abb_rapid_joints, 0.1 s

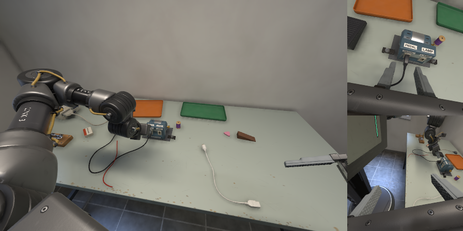R joints 63 52 -26 137 -65 38 -115, 340 -143 296, -20 86 -46, 85 39 36, 110. L joints 104 57 -110 139 -83 -43 9, 498 378 118, 65 16 -74, 28 -96 4, 41. Torso joints 664. Base. Camera 128 38 575, 72 35 -60, 44 -90 0
T_ROB_R: MoveAbsJ [63.0,52.4,-26.2,136.6,-64.7,37.7,-114.5], vmax, fine, tool0;
T_ROB_R: g_MoveTo 110.0;
T_ROB_L: MoveAbsJ [103.8,56.6,-109.7,138.7,-83.0,-43.1,9.4], vmax, fine, tool0;
T_ROB_L: g_MoveTo 40.8;
Set_torso [664.3];
Set_base [0.0,0.0,0.0];

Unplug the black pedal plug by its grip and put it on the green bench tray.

T_ROB_R: MoveAbsJ [63.0,52.3,-26.2,136.9,-64.6,37.4,-114.3], vmax, fine, tool0;
T_ROB_L: MoveAbsJ [107.1,51.5,-118.2,139.8,-83.6,-45.1,17.2], vmax, fine, tool0;
Set_torso [665.8];
